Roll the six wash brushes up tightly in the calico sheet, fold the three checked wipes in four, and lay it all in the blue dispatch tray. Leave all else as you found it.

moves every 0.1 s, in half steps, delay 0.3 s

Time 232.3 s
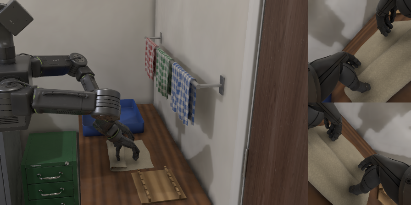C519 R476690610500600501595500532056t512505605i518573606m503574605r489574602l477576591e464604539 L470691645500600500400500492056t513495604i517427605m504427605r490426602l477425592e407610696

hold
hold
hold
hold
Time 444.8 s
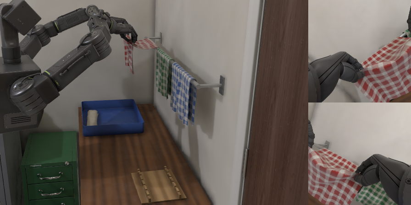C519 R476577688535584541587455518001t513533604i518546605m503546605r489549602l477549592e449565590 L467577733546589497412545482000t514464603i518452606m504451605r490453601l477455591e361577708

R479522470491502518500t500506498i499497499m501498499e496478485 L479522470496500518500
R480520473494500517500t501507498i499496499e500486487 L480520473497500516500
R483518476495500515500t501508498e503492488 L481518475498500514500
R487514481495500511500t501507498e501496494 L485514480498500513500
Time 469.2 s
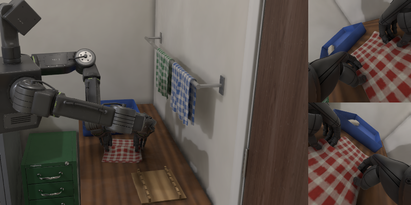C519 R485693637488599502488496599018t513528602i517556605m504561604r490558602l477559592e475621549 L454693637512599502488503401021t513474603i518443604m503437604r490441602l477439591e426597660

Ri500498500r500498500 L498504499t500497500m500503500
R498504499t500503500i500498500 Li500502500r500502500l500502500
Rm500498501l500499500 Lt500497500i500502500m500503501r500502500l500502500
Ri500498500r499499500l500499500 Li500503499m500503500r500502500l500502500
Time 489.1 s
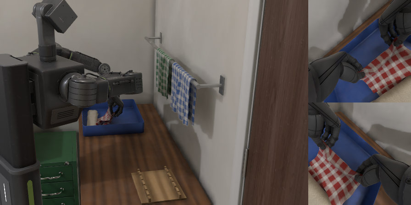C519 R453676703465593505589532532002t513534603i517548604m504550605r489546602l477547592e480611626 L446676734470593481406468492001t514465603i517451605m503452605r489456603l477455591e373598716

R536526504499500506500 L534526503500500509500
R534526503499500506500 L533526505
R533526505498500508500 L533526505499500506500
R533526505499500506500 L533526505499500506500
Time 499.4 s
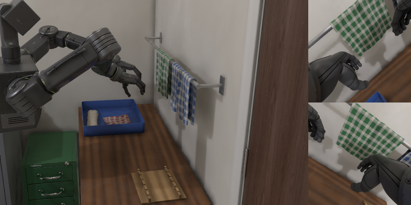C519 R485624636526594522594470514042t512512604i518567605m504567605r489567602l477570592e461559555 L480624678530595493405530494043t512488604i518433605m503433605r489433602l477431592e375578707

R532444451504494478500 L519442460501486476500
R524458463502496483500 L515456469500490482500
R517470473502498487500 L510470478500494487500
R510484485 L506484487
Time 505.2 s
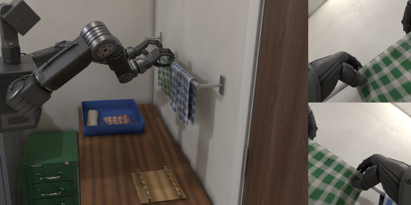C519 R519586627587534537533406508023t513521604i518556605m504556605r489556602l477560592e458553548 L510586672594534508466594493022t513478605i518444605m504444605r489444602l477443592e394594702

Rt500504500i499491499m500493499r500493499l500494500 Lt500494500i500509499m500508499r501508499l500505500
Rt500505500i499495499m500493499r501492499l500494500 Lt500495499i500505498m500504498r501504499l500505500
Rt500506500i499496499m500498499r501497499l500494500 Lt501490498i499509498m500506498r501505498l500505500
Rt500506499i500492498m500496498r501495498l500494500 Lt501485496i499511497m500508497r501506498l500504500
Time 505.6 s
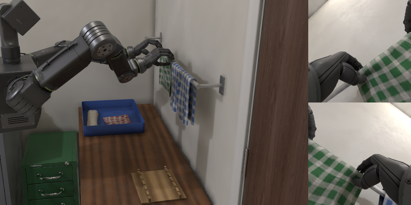C519 R519586627587534537533406507017t513524605i518553606m504553606r489553603l477554592e458553548 L510586672594534508467594493017t513475605i518446607m504446607r489446604l477449592e394594702

Rt501511497i500489497m500494497l500494499 Lt501487496m500507497r500505498l500501500
Rl500497499 Ll500502499
Rm500494498r500496498l500497499
hold
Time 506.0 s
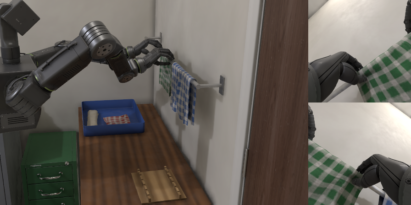C519 R519585627587533537533406508016t513524606i518552607m504553607r489552604l477548593e458553548 L510585672594534508467594493016t512475606i518447607m503447607r489447604l477453592e395594702

Ll501501500
Rr501497499
hold
hold
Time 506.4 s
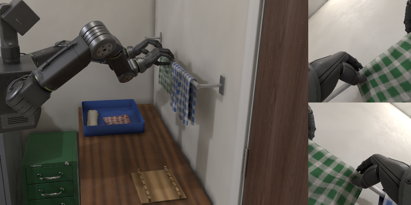C519 R519585627587533537533406508016t513523605i518552607m503552606r489552603l476547592e458552548 L510585672594534508467594493016t512475605i518447607m503447607r489447603l476453592e395594702

hold
hold
hold
hold
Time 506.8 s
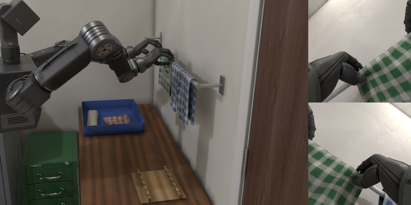C519 R519585627587533537533406508016t513523605i518552607m503552606r489552603l476547592e458552548 L510585672594534508467594493016t512475605i518447607m503447607r489447603l477453592e395594702

hold
hold
hold
hold
Re507508499
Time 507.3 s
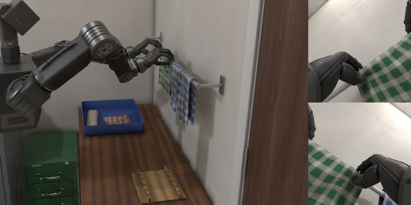C519 R519585627587533537533406508016t513523605i518552607m503552606r489552603l476547592e458552548 L510585672594534508467594493016t512475605i518447607m503447607r489447603l477453592e395594702

R496504498e512514494 L496504498
Re513516491
R495504497e514518489 L495504497
R492504498e514518489 L493504497
R490504497e514518489 L491504496
R488504497e514518489 Lr501504498
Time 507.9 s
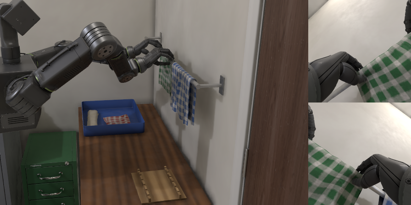C519 R519585627587533536533406508016t513523605i518552607m503552606r489552603l476547592e459553547 L510585672594534508467594493016t512475605i518447607m503447607r489447603l477453592e394594702

R488502497e514520489 L488502497
R488502497e514520489 L488502497
R488502497e513520491 L488502497t501488497r501503499
R490504497t500510497e509512495 L494504499t501488497i499511497m500508498
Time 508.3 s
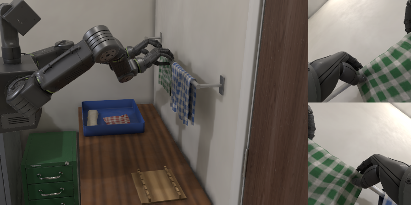C519 R519585627587533536533406508016t513524605i519552607m503552607r489552603l476547592e460556544 L510585672594534508467594493016t512474605i518446607m503446607r489446603l477454592e394594703

Rt500508498i499492498m500494498e504504502 L500506500t501492497i500508497m500506498r500501500
R500508500t500506498i499494498e493490510 L500506500t501492497i500507497
R498506499t500506498i499494498r500498499e485480517 L498506499
R498506499t501507498i499493497m500494498e481476522 L498504499r500501500
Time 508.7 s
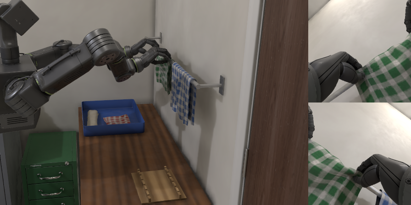C519 R516585627587533537533406507004t513531603i518546605m503550606r490550602l477544592e462558542 L507585671594534508467594493003t513466603i518452606m503449606r490449602l477454592e393594703

R499504497e479476521 L498504499
R497504496r500499500e479476521 L496502498
R495504496i500492498m501494498e480478519 L495502497r500501500
R493502497e479478521 L493500497
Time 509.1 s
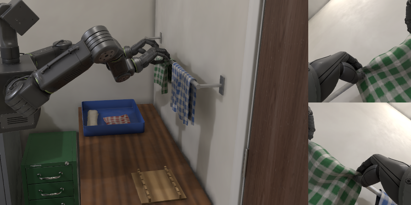C519 R516585627587533537533406507002t513533603i517545605m503550606r490549602l477544592e460555544 L507585671594534508467594493003t513466603i518452605m503449606r490450602l477454592e393594703

R491500496i500492497e479478521 L491500496t500492497
R488498497t501508497m500493498e477478520 L488498497i499507498r500501500
R487496496e478478518 L487496496
R487494496e479480516 L487494496
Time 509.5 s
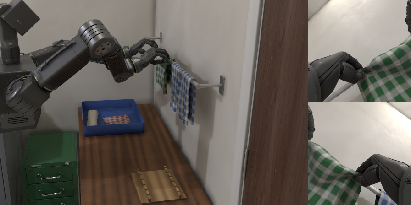C519 R515585627587533537533406507002t513533603i518544606m503549606r490548602l477544592e456551547 L506585671594534508467594493001t513466603i518452605m503451605r490451602l477454592e392594704

R486494493i499492497e480482515 L487492496r500501500
R487494494t500508497e482486514 L487494496
R489494495e485488513 L487494494
R491496496e490492511 Lr500501500
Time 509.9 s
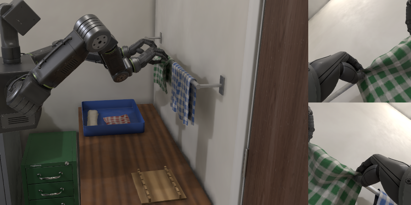C519 R514585626587534537533406508000t513533603i518544605m503545605r490548602l477544592e453547550 L504585670594534508466594493000t513466603i518453605m503453605r490452602l477454592e390593704

R493498497e494496508 L493496497
hold
Lr500501500
hold
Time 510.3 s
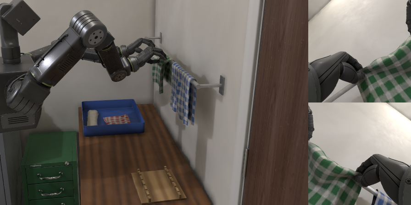C519 R512584626587534537533406507000t513533603i518544606m503545605r490548602l477544592e450544551 L503584670594534508466594493000t513466603i518453605m503453605r490453602l477454592e389593705

hold
Lr500501500
hold
hold
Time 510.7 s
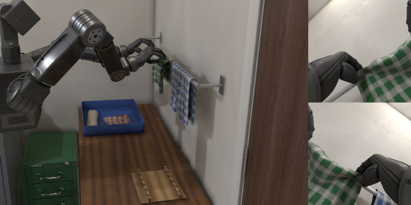C519 R511584626587534537533406508000t513533603i518544606m503545605r490548602l477544592e449544552 L502584670594534508466594493000t513466603i518453605m503453605r490454602l477454592e389593705

Lr500501500
hold
hold
Lr500501500
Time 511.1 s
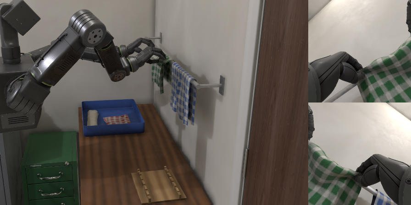C519 R511584626587534537533406508000t513533603i518544606m503545605r490548602l477544592e449544552 L502584670594534508466594493000t513466603i518453605m503453605r490455602l477454592e389593705

hold
hold
Lr500501500
hold
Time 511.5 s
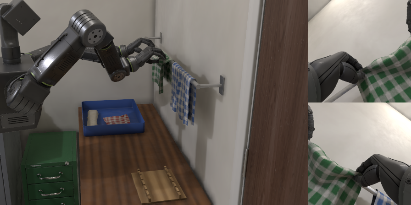C519 R511584626587534537533406508000t513533603i518544606m503545605r490548602l477544592e449544552 L502584670594534508466594493000t513466603i518453605m503453605r490456602l477454592e389593705

hold
Lr500501499
hold
Lr500501500
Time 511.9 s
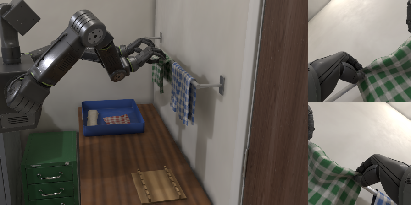C519 R511584626587534537533406508000t513533603i518544606m503545605r490548602l477544592e449544551 L502584670594534508466594493000t513466603i518453605m503453605r490457602l477454592e389593705

hold
hold
hold
Lr500501500
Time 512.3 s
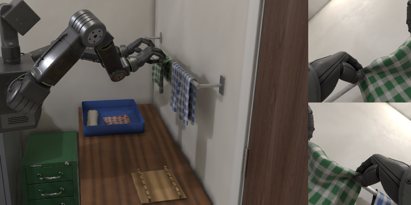C519 R511584626587534537533406508000t513533603i518544606m503545605r490548602l477544592e449544551 L502584670594534508466594493000t513466603i518453605m503453604r490458602l477454592e389593705

hold
R496496498 L497498496499500502500
R495494497498500504500e507504490 L495496496500500504500
R491492496497502510500e506502478 L493490497497500510500r500501500
R488488492497502516500e505500467 L488486497498500514500
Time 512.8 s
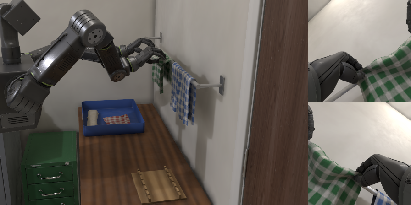C519 R511584626587534537533406508000t513533603i518544606m503545605r490548602l477544592e449544552 L502584670594534508466594493000t513466603i518453605m503453604r489458602l477454592e389593705

R484482492497500521500e502498459 L483482494497500521500
R482478491497500525500e503498453 L479478492495500524500
R479476492495500529500e498494454 L478476491495500529500
R479476492494500531500 L478476491494500531500
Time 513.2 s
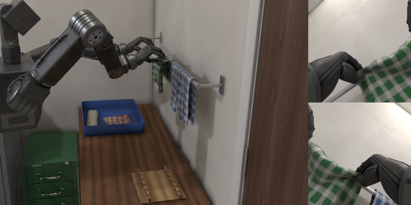C519 R510583625585539535539408509000t513533603i518544606m503545605r490548602l477544592e449544549 L501583670592540507461592491000t513466603i518453605m503453604r489459602l477454592e388590705

R479478492494500531500e491490464 L478476494494502531500
R478478494493500528500e495498464 L478476494494502531500
R477480493493500528500e504506464 L478478494493500528500e480440486
R476482495493498528500e509512467 L477482493493500528500
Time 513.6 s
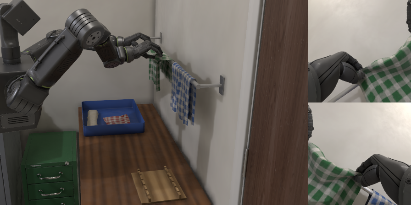C519 R507580624578553534553416511000t513533603i518544605m503545605r490548602l477544592e449543541 L498580669584554506447584489000t513466603i518453605m503453604r489459602l477454592e385582705

R477484493496498527500e507508472 L477486493494500526500
R477488493496500527500 L477488493496500527500
R477490493494500526500 L477488493496500527500
R477490493494500526500 L477488493496500527500
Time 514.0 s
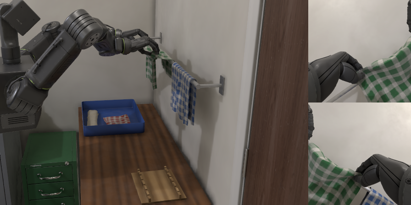C519 R503578624568566532566426514000t513533603i518544605m503545605r490548602l477544592e448542535 L494578668575566503434574486000t513466603i518453605m503453604r489459602l477454592e382572703

R476490495494500526500 L475490492494500526500
R477490493494500526500 L475490492494500526500
R477490493494500526500 L477490493494500526500
R477490493496500527500 L477490493496500527500
